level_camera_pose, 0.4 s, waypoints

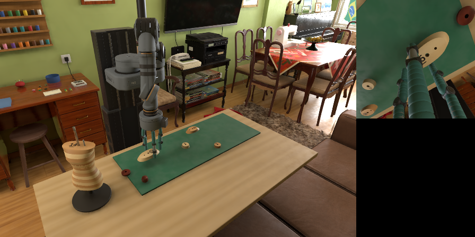R -118 659 868, 0 100 0, -74 0 -68, 60. Base. Camera 1526, 0 49 87, 100 1 0
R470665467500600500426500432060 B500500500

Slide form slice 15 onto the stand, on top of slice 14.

R465657462500600499407500463052
